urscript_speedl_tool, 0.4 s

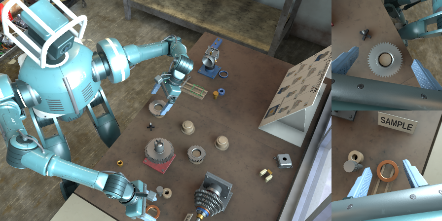R -42 1119 434, 51 86 0, -1 0 -100, 65. L -26 1095 889, -47 87 -17, -33 1 95, 110. Base. Camera 1172, 0 79 61, 100 0 0

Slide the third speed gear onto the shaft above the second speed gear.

speedl(in_tool([0.000, 0.000, 0.000, 0.00, 0.00, 0.00]), a=5) # right
rq_move(105) # right
speedl(in_tool([-0.007, 0.003, 0.014, -0.01, 0.00, 0.00]), a=5) # left
rq_move(30) # left
set_base([0.000, 0.000, 0.000])
